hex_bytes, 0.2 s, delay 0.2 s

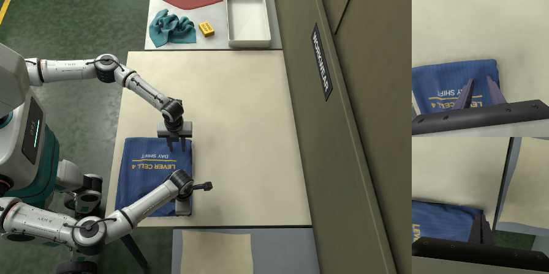R -75 1274 457, 0 100 0, 1 0 -100, 2. L -116 1267 720, -1 100 0, 100 1 0, 39. Base. Camera 1310, 0 85 52, 100 0 0

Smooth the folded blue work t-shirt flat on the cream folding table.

80080280C800800800F387FF7FF810800800800B27800800800
